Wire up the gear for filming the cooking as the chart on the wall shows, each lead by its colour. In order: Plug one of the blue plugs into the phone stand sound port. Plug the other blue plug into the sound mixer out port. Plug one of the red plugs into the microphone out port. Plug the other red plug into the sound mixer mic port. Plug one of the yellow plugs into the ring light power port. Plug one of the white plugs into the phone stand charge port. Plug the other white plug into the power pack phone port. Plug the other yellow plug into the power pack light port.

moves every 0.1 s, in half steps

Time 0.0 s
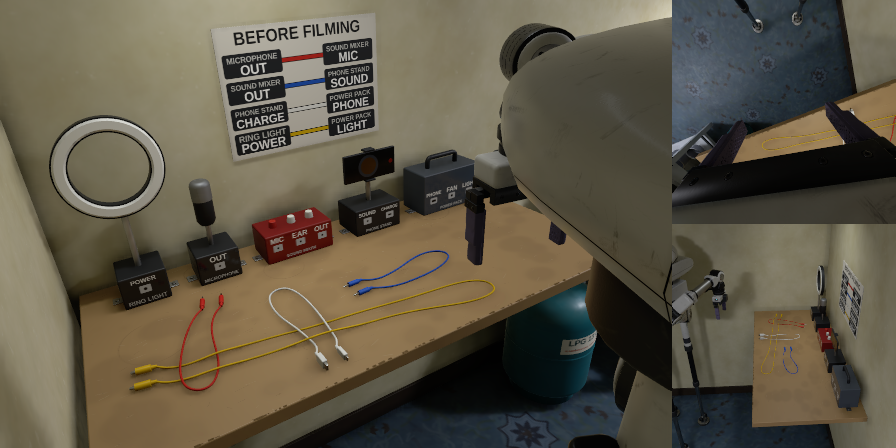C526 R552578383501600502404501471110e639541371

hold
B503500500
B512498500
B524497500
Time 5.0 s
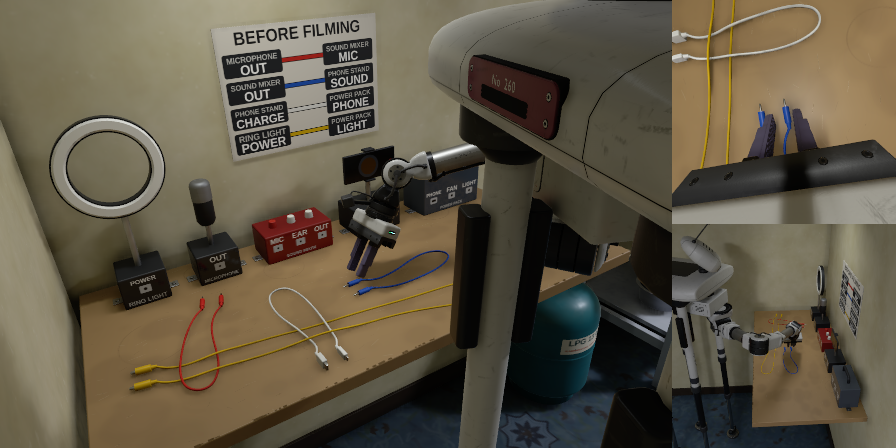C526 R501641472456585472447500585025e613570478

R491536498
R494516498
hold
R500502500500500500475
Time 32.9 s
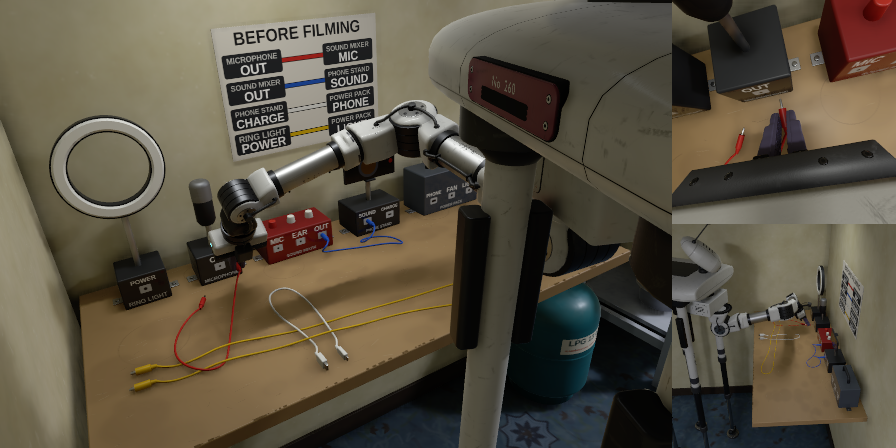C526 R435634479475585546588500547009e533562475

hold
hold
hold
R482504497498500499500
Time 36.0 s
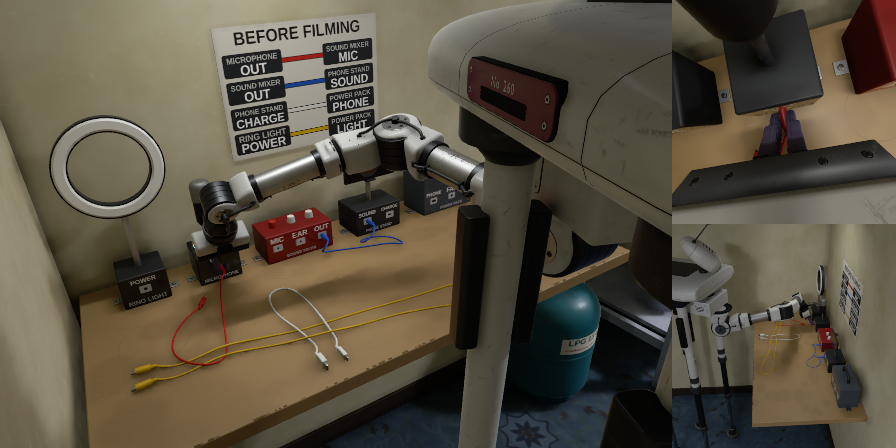C526 R425637482476587544588500547009e525567472

hold
hold
hold
R500500500
R504490495
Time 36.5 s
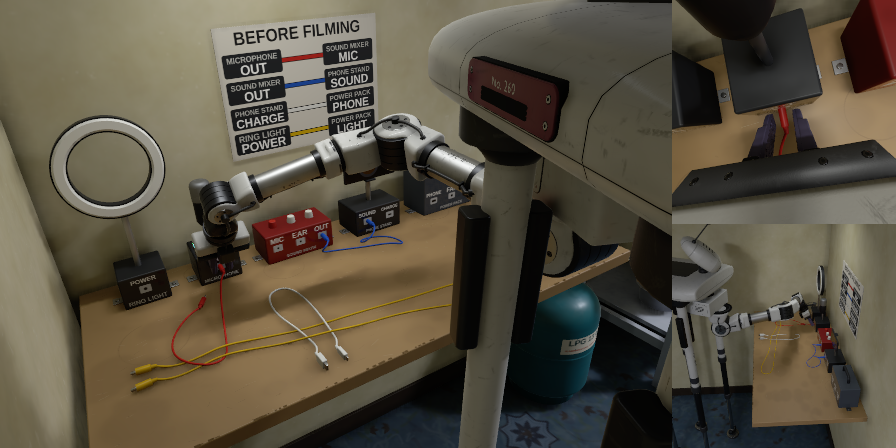C526 R425637482477587544588500547025e525567472

R508472486
R510452470501502498500
R511438456501510498500e496468489
R500452447500520500500
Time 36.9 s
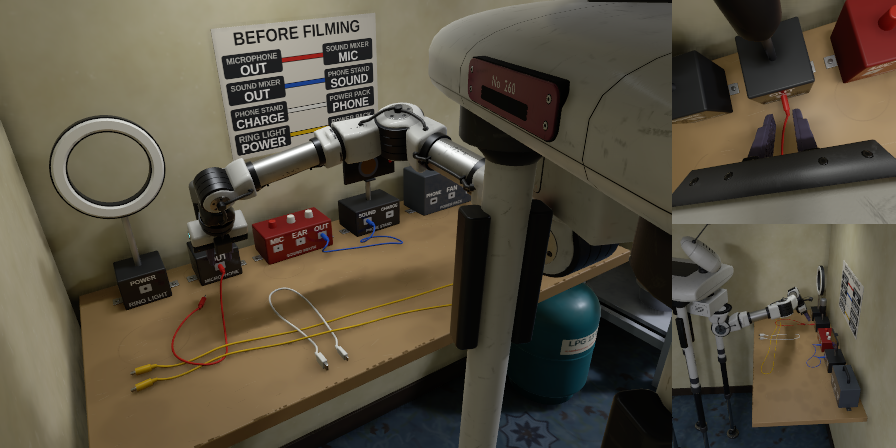C526 R427626475479586546591500542025e526561471

R483490449502530501500
R470522454503536500500
R467532457503540500500
R468530460503538500500
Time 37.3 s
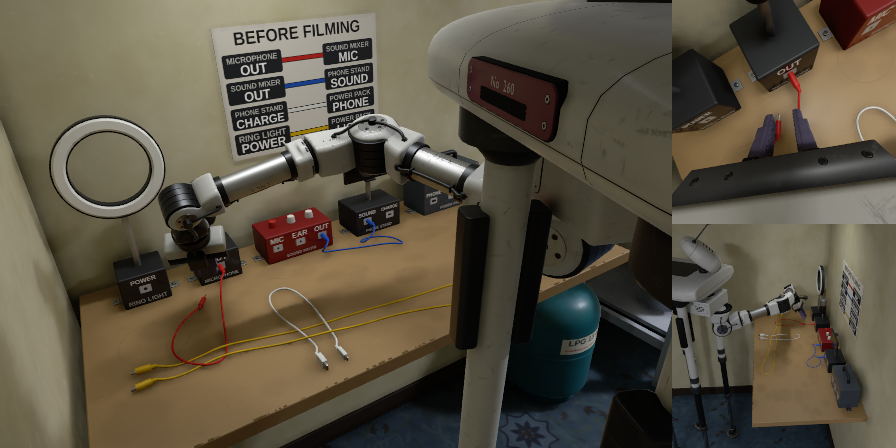C526 R421630466492586551599500517025e513564461

R470530460502536501500
R474526465500530500500
R479518474500522500500
R488510486502514501500
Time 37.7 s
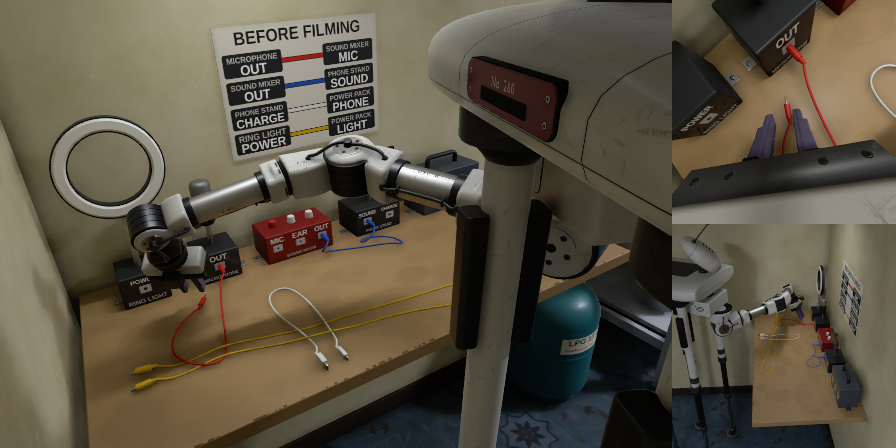C526 R416634459502586552600500497025e502570450

hold
hold
hold
hold
R502512504
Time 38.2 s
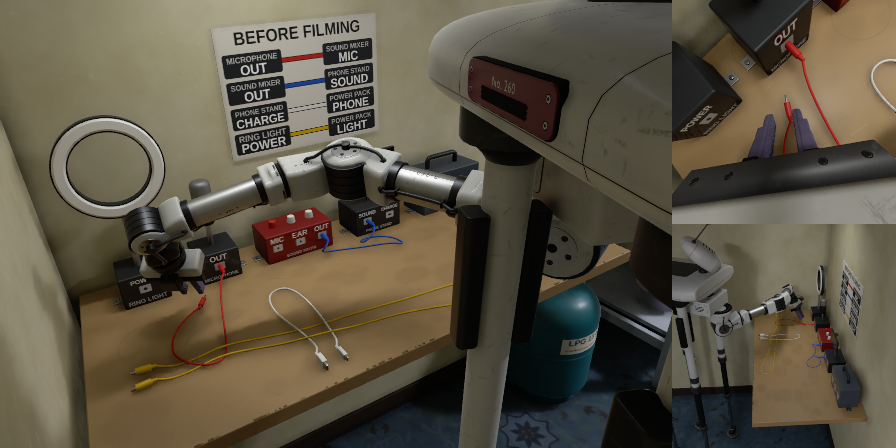C526 R416635459502585552600500495025e501570448

R506524509501498498500
R507536513
R506540515
R503536512502500501500
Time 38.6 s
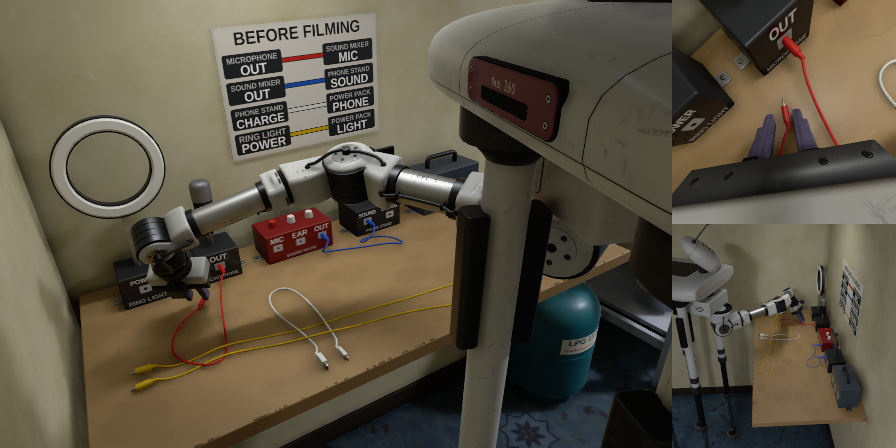C526 R417640461502585553600499496025e501573450

R501526508
R501514506
hold
R500500500
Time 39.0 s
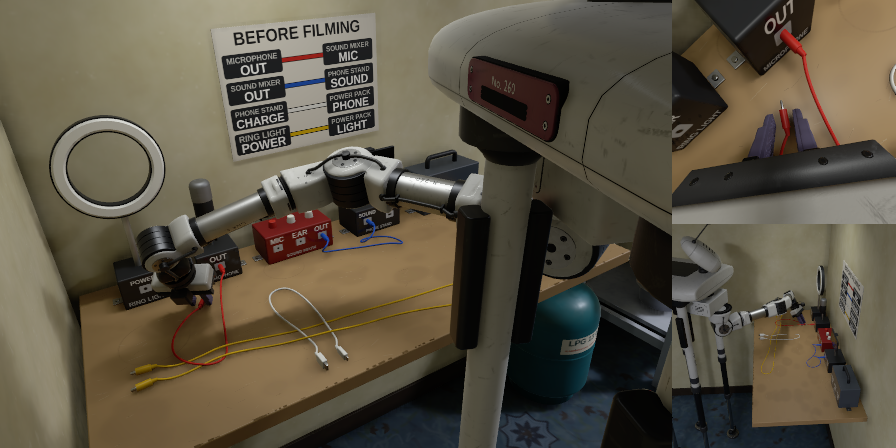C526 R417645463502585553600500496025e501575450

R500500497500500500475
hold
R500500500
hold
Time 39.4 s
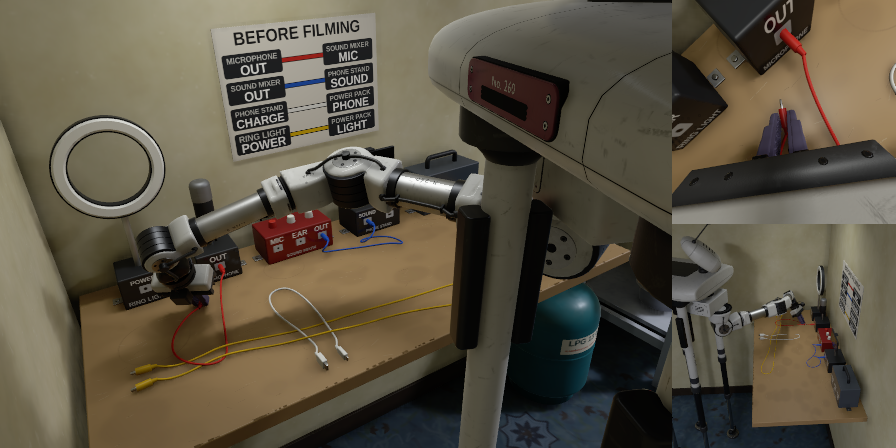C526 R417645463502585553600500496010e501575450

hold
hold
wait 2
R500480500
R500458500
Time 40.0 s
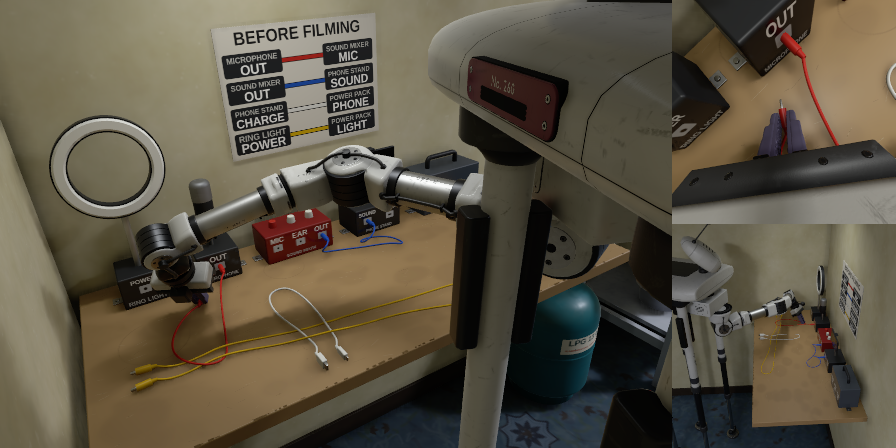C526 R417642463502585553600500496009e502574450

R508430503500498500500
R521418509498494499500
R551436522498486499500
R580468533500480500500
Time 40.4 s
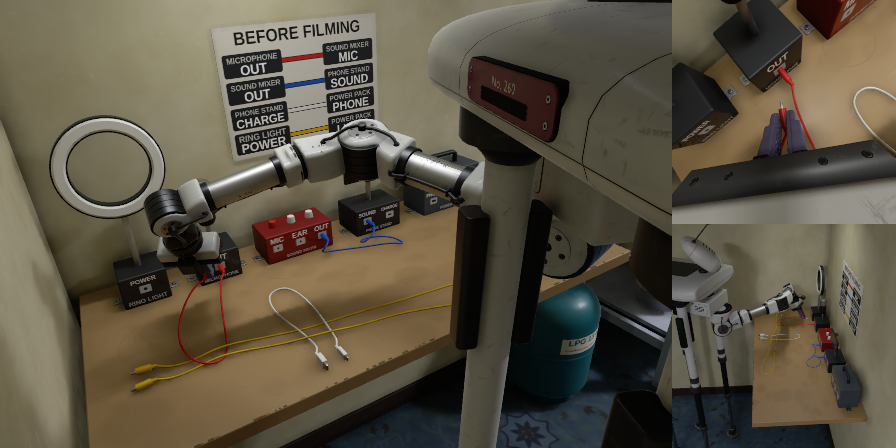C526 R425629465498585553600500504009e508565457

R594490542500476500500
R595500540498474499500
R595504540498474499500e608482570
R597504541498474499500
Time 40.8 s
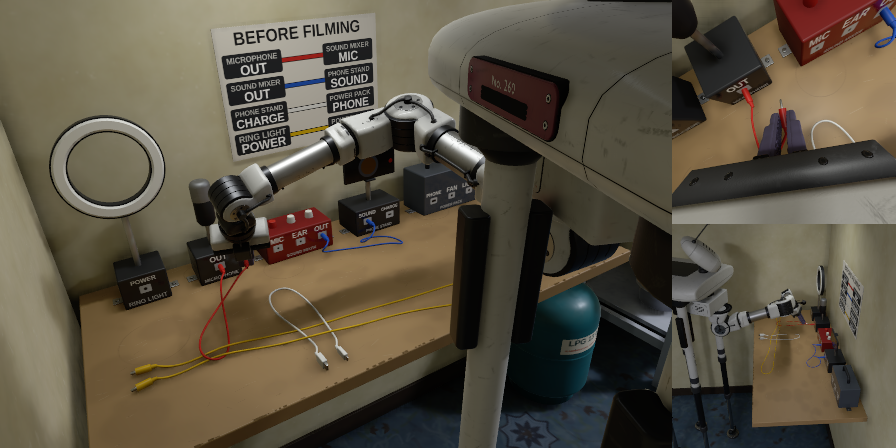C526 R442628472489585552598500520009e530558473

R597504541498474499500
R597506541498474499500
R593506543500474500500
R585508547500476500500
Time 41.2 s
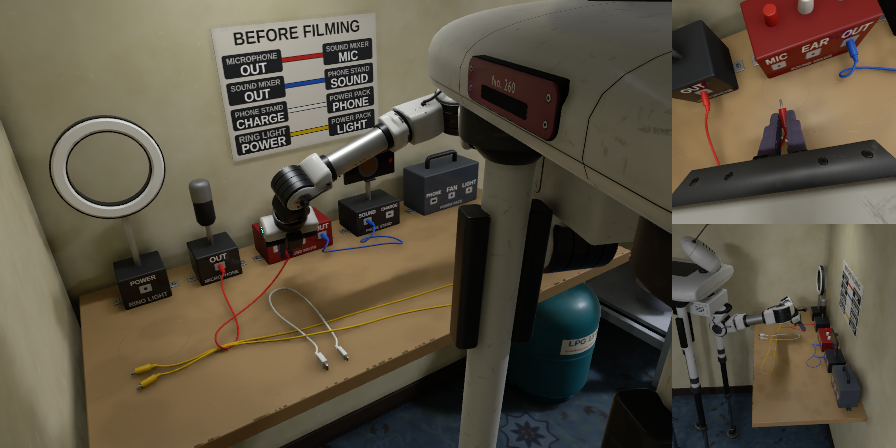C526 R465629482478585548591500541009e556554482

R547518561498484499500
R507528570498490499500
R484528561
R481518541
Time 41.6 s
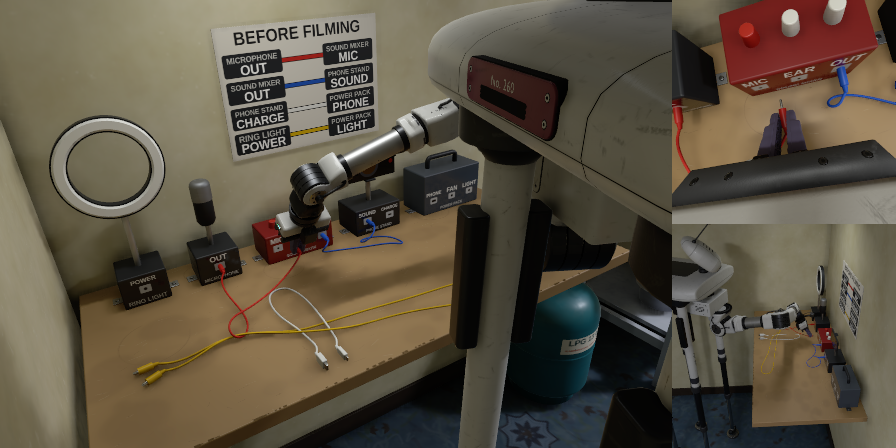C526 R467634495476586546588500547009e566557484

R490508520
hold
R499500502
hold
hold
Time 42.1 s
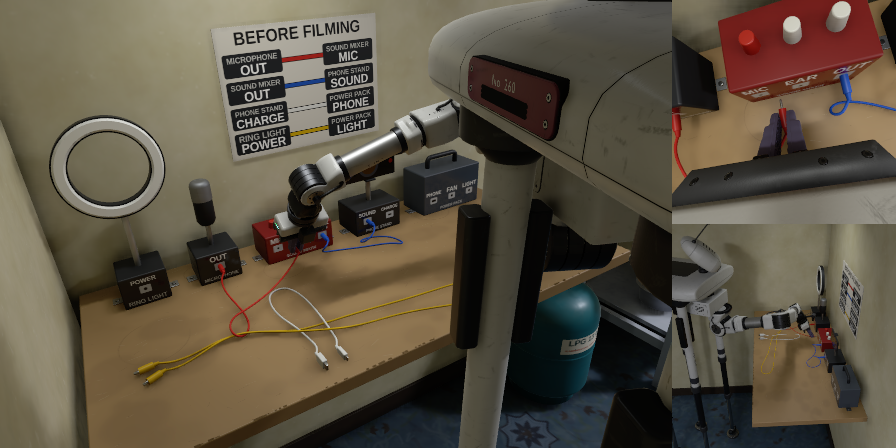C526 R466635496476585546588500547009e565558484

hold
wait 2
R484504495502500501500
R467510490
R464510491503500500500
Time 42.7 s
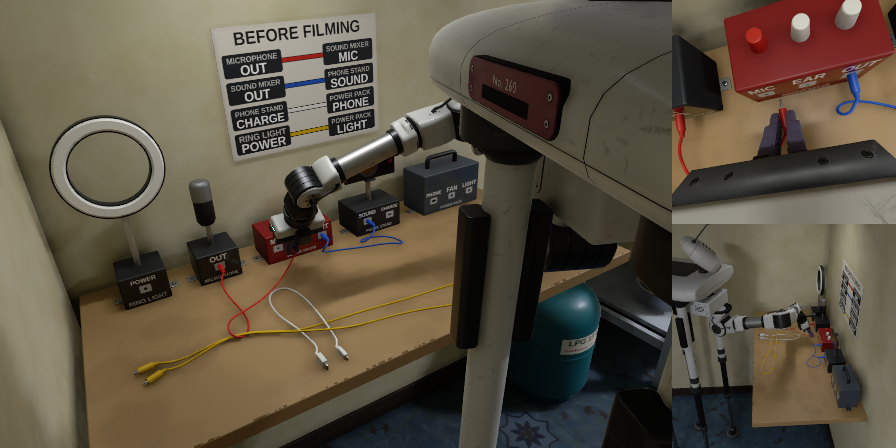C526 R463636495475585546588500547009e562559484

R474508495
R483504502502500501500
R489502512
R489500517
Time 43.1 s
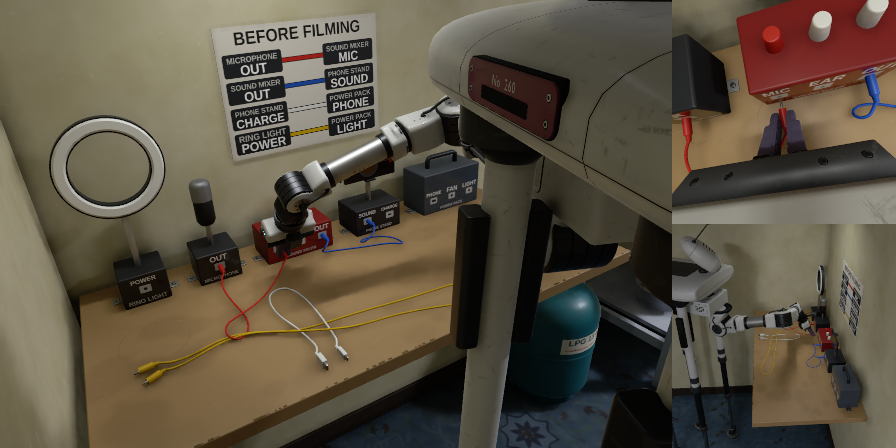C526 R459637496475584548588500547009e558560484

R491500516
R494500511
hold
hold
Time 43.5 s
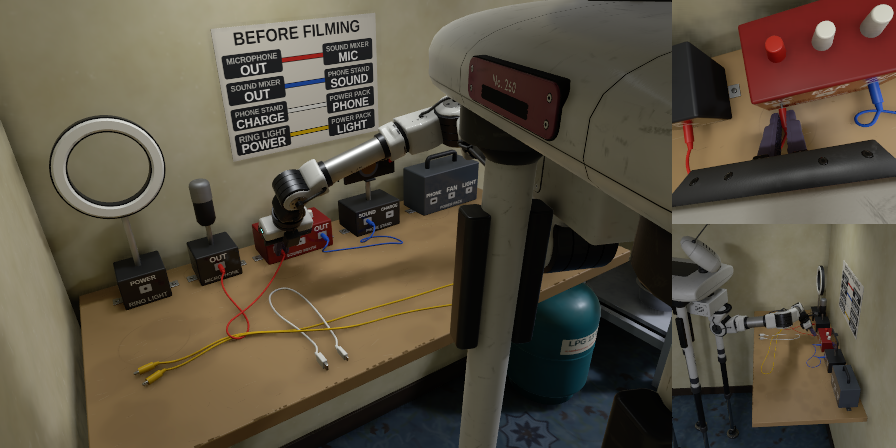C526 R458637498475585547588500547009e557561484

hold
R497500508
R492500514
R490500520
R487500523
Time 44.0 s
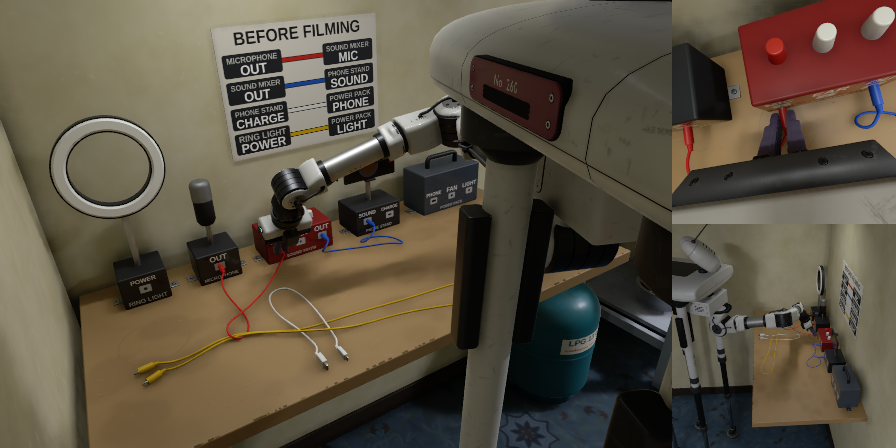C526 R457637499476585546588499547009e556561484

R487500523
hold
hold
R497500508
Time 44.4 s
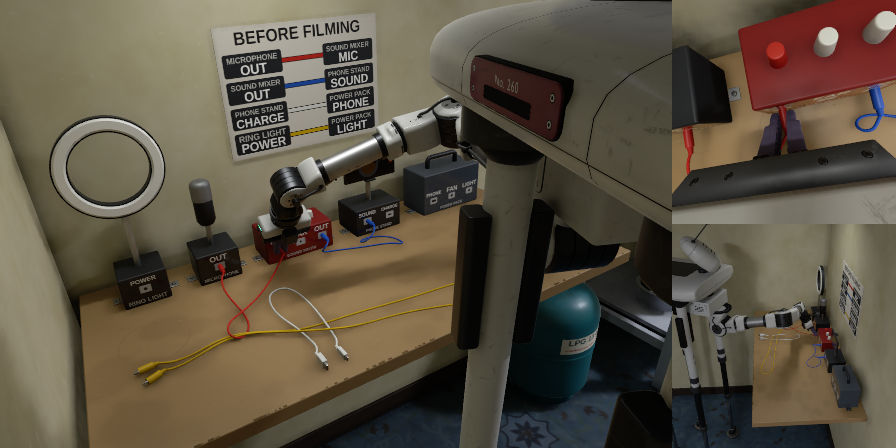C526 R457637499477586546588499547009e556561484

R500500500
R501500498
hold
hold
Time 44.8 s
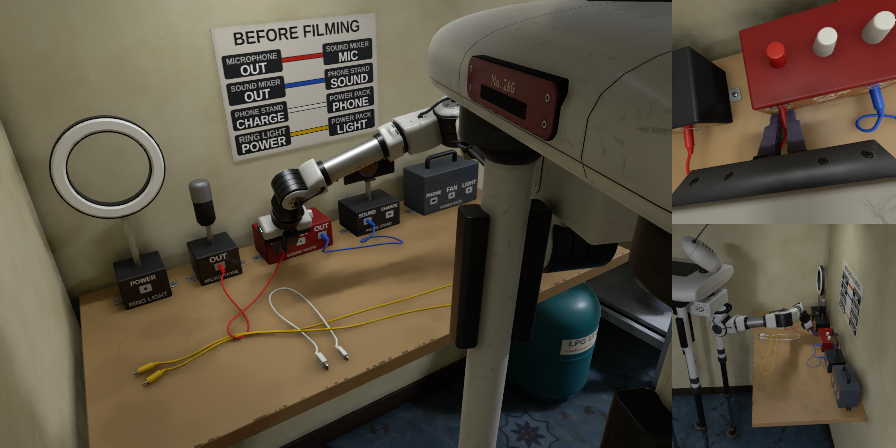C526 R457637499475584548588500547009e556561484

R501500498500500500516
hold
hold
hold
hold
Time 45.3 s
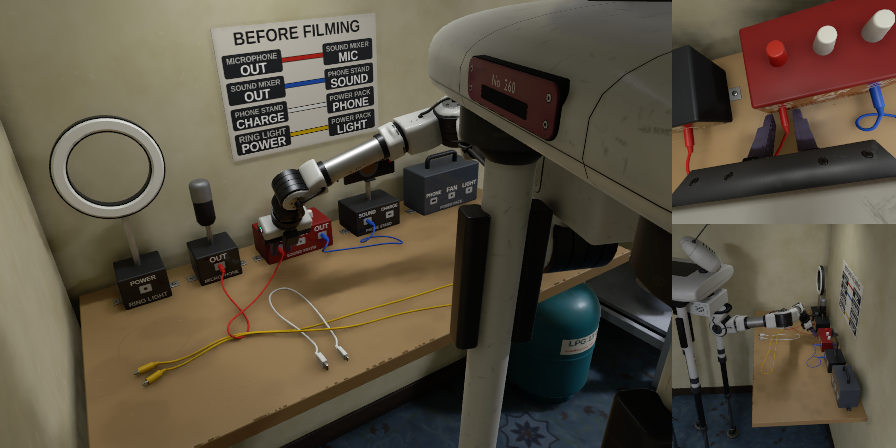C526 R457637499475584548588500547025e557561484

hold
R502490497
R507472488
R512452471500504500500
R518434453500512500500
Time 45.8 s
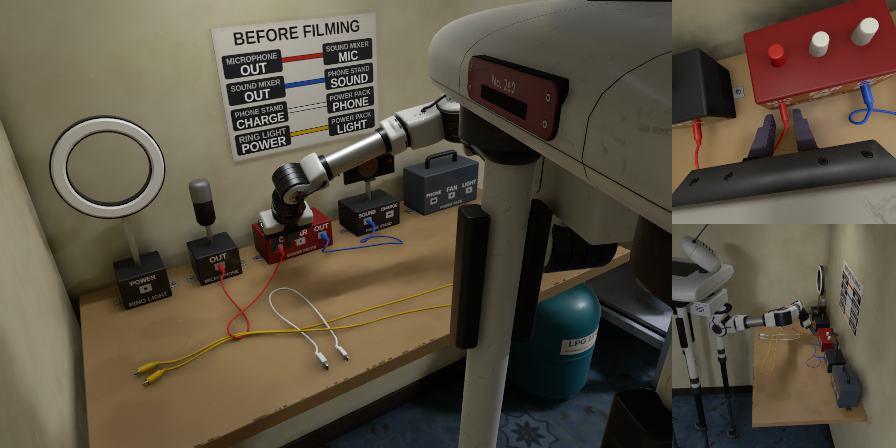C526 R458633497475584548589500546025e558557483

R513438440500530500500
R503464430500554500500
R493490424498572499500
R490500424498578499500
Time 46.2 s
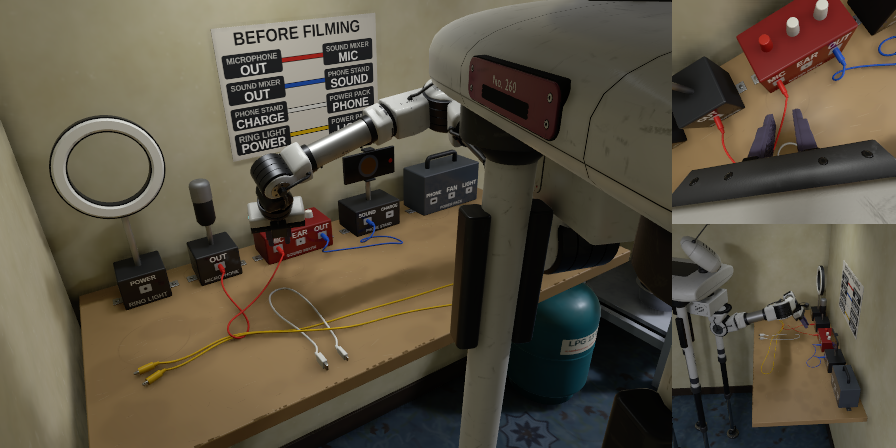C526 R459623482493585553599501513025e546551478

R489502426497576498500
R489500426494576498500
R490502424492576501500
R490502424492576504500
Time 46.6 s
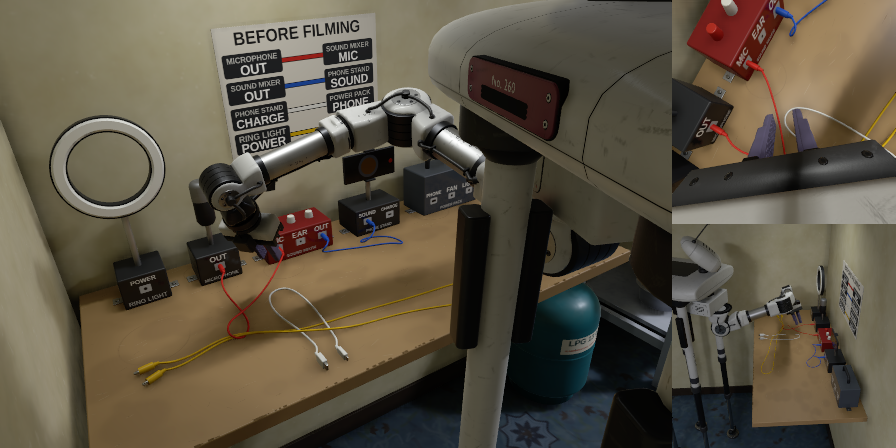C526 R457623466522587545590500457025e527555470

R489502429492576507500e449504464
R487500432492576507500
R484500435495576506500e465504471
R482502438496576505500e467500470
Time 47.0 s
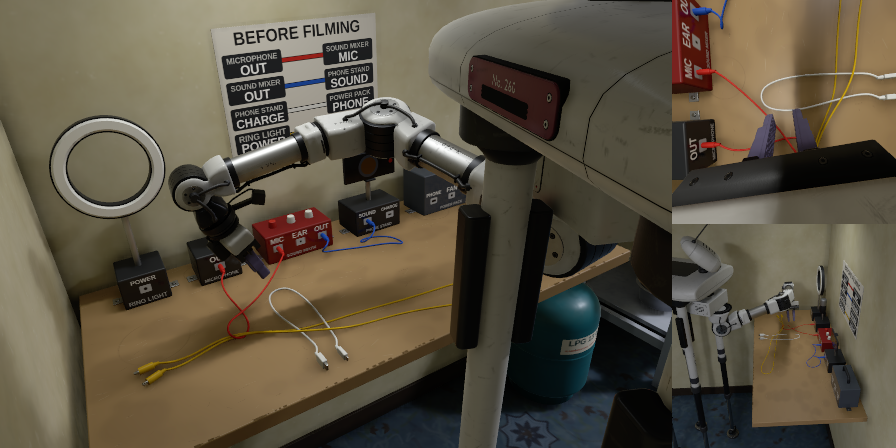C526 R454623452537590523554500416025e517557463

R479502441498576503500e471502473
R476500446499576502500e474512478
R475502451501576498500e475520481
R473502457501576496500e476520482
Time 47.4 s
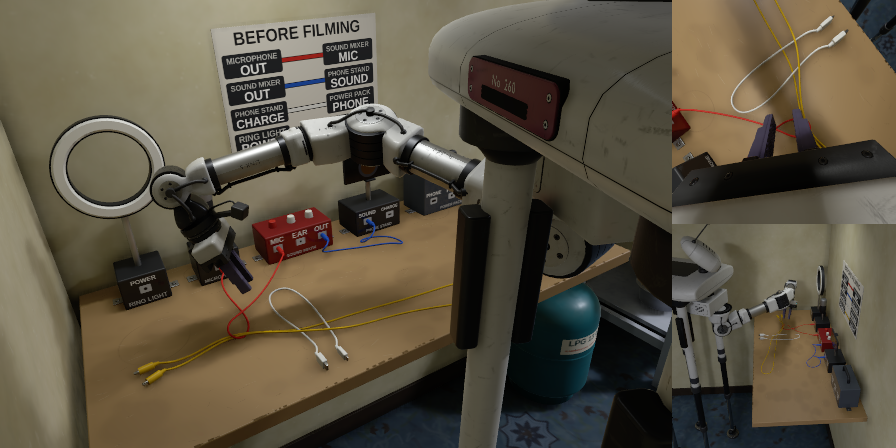C526 R449624441542591503507500400025e511559458

R470502460499576492500e479520481
R468502463497576490500
R464502468494574491500
R461500472494574491500
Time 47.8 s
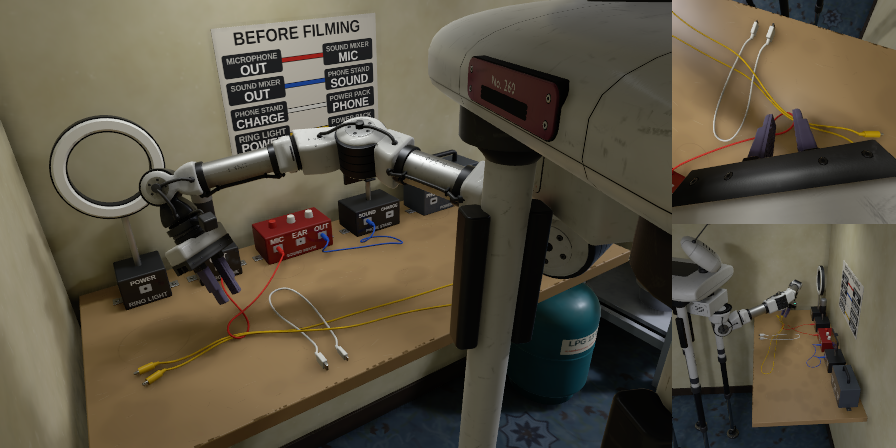C526 R441624432541588474447500415025e507564455

R461500475493576492500
R460500477495576494500
R459502481495576496503
R456502482498576499500
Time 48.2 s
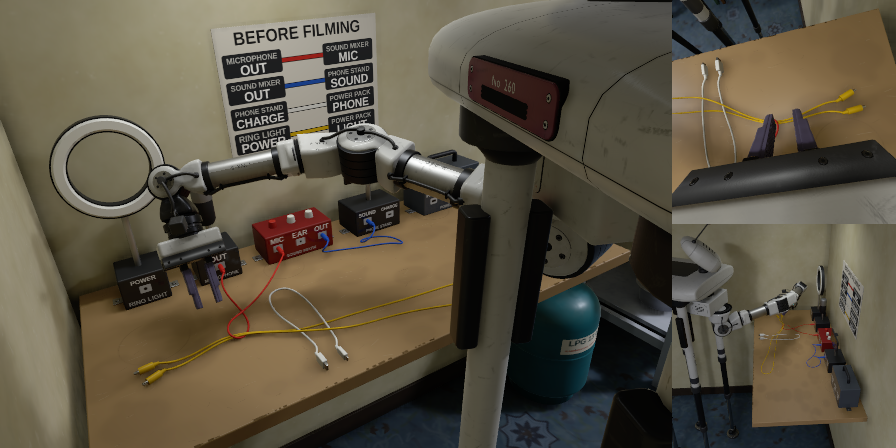C526 R433624428524585452410501457025e508566457

R456502482500576500500
R457500480500576500500
R457504477500578500500
R455510473500578500500
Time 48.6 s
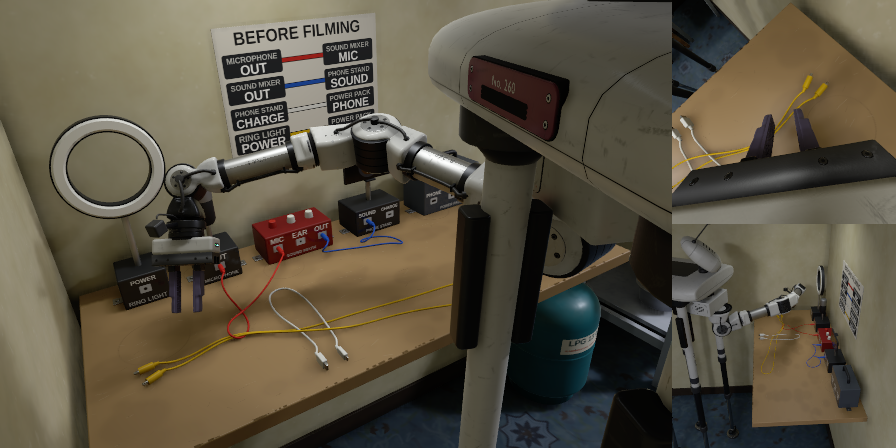C526 R424625424498584446400501504028e515563463

R455524460500572500500
R456540446502566501500
R462544444502552501500
R474536455502536501500
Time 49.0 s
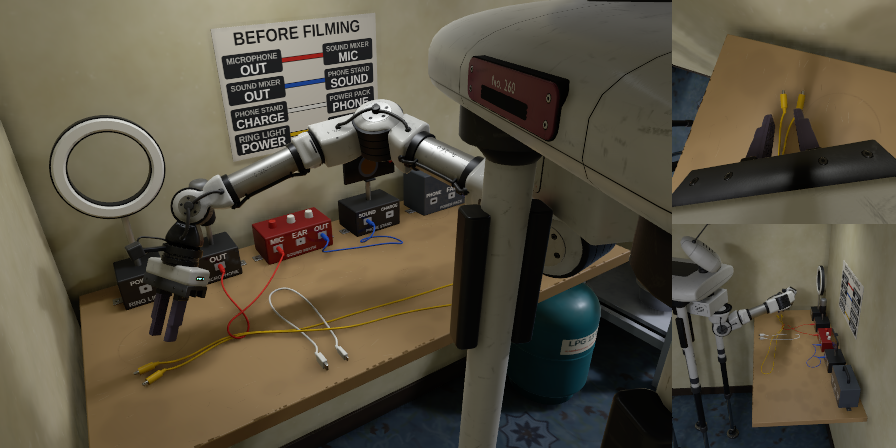C526 R414632414470584455417501556028e515557461

R487522475500520500500
R494510491500508500500
hold
hold
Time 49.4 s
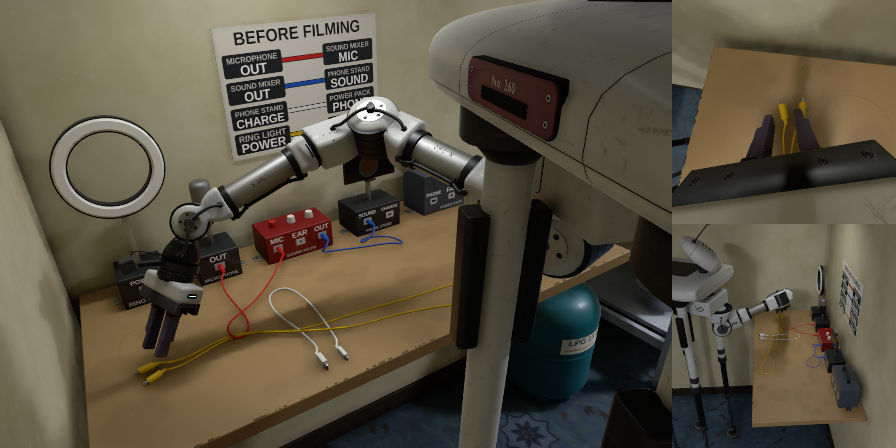C526 R412634411466584458423501563028e513556459

hold
R499514494
R499528492
R497540488499500502500
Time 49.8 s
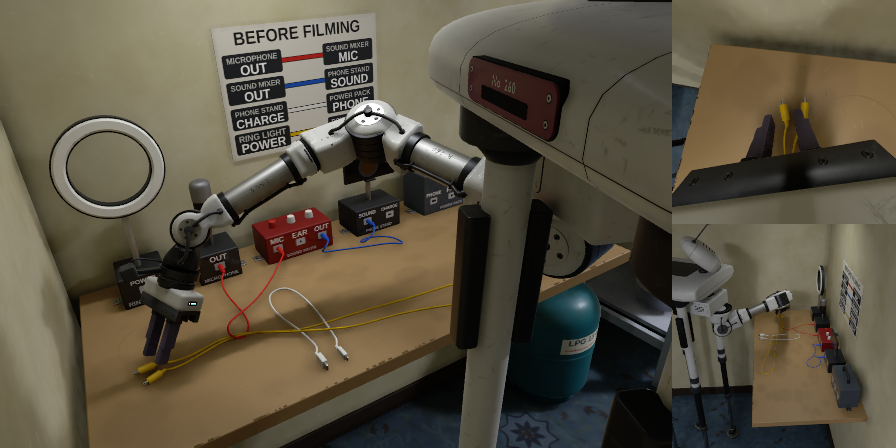C526 R411638409466584458423500563028e512557458

R494542488
R496536489
R496526492
R498514496
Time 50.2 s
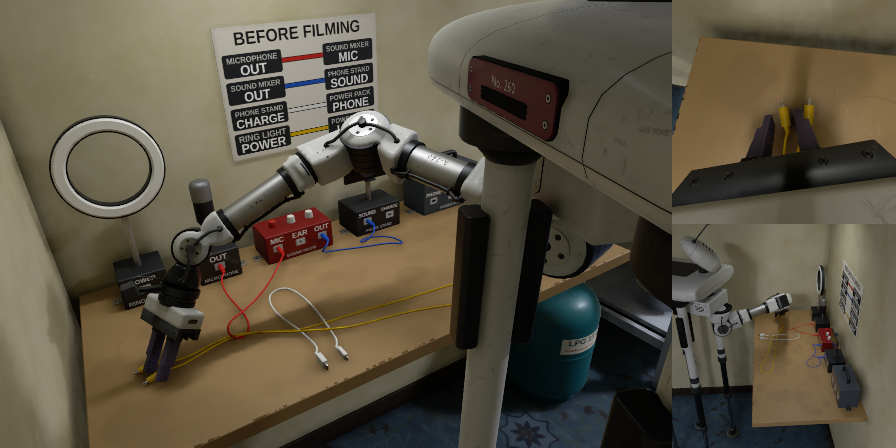C526 R411645407466584458422500563028e510562458

R498504499
hold
R500500500500500500472
hold
hold
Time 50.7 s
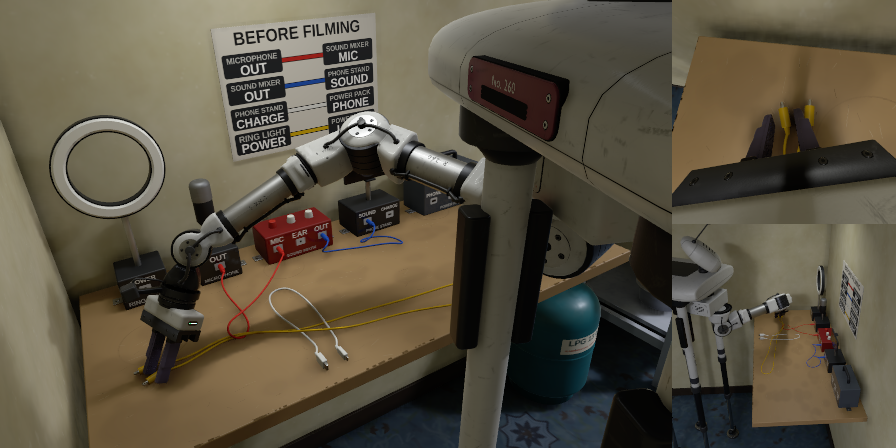C526 R410646407466584458422500563028e510562457

hold
hold
hold
hold
hold
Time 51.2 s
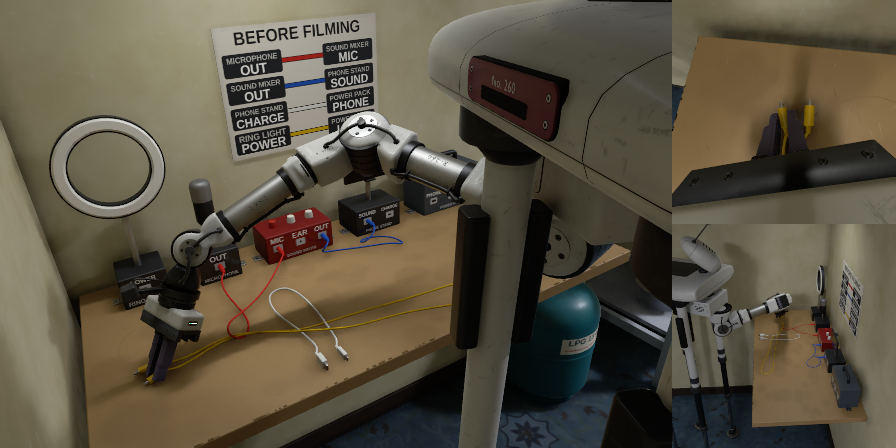C526 R410646407466584458422500563011e510562457

R500476500
R500452500500498500500
R504424505500488500500
R512414511498474499500
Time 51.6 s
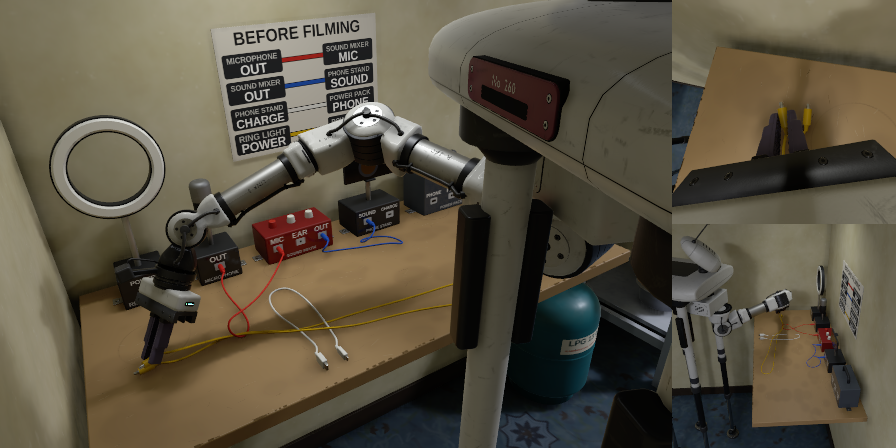C526 R411636407467584457420500561011e511558458

R519436522498452499500
R527474531498430499500
R530498533498420499500
R532504534500420497500
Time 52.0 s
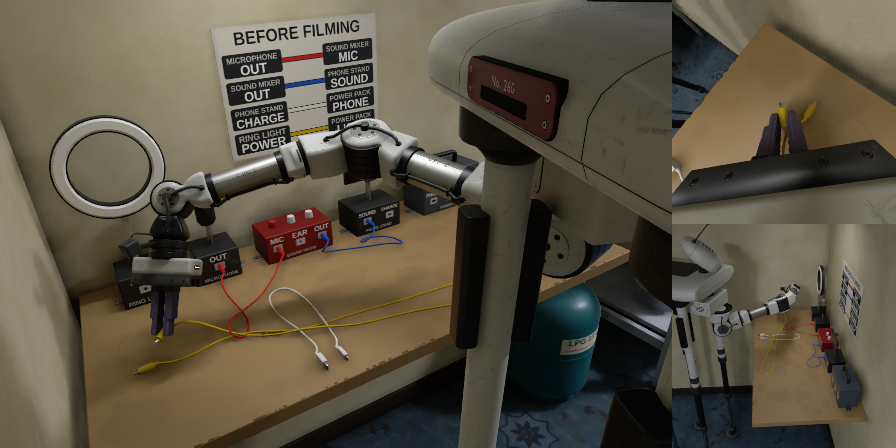C526 R416628413490584447402501520011e510565458

R532504534505420496500
R532504534508418499500
R531506536513418503500
R532506537518418506500
